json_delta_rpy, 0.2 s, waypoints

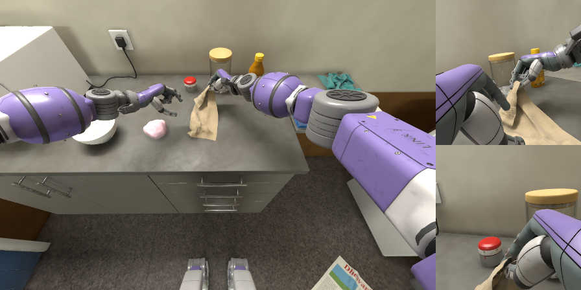R 690 38 997, 20 69 -70, 96 1 29, 0, tips 9 45 121, 17 51 124, 6 45 63, -10 43 56. L 550 152 1016, 15 -60 -78, -85 32 -41, 27, tips 15 -18 124, 15 -76 125, 6 -43 74, -10 -40 67. Base. Head 0 54. Camera 92 0 1412, 58 0 -81, 0 -100 0

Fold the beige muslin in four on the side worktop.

{"right": {"position": {"x": -7.4, "y": -2.5, "z": 14.2}, "rotation": {"roll": 0.0, "pitch": 0.1, "yaw": 0.1}, "thumb": {"thumb_x": 9.8, "thumb_y": 26.1, "thumb_z": -13.6}, "index": {"index_x": 5.2, "index_y": -26.8, "index_z": -16.4}, "middle": {"middle_x": 0.0, "middle_y": -0.7, "middle_z": 0.7}, "ring": {"ring_x": 0.0, "ring_y": -0.7, "ring_z": 0.5}}, "left": {"position": {"x": 6.5, "y": 4.0, "z": 1.5}, "rotation": {"roll": -4.6, "pitch": 3.1, "yaw": 4.4}, "thumb": {"thumb_x": -0.1, "thumb_y": -0.3, "thumb_z": 0.0}, "index": {"index_x": 0.0, "index_y": 0.7, "index_z": 0.0}, "middle": {"middle_x": -0.6, "middle_y": -0.1, "middle_z": -0.5}, "ring": {"ring_x": 0.0, "ring_y": 0.0, "ring_z": 0.1}}, "base": {"forward": -0.1, "left": 0.1, "turn_left": 0.0}, "head": {"pan": 0.0, "tilt": -0.1}}
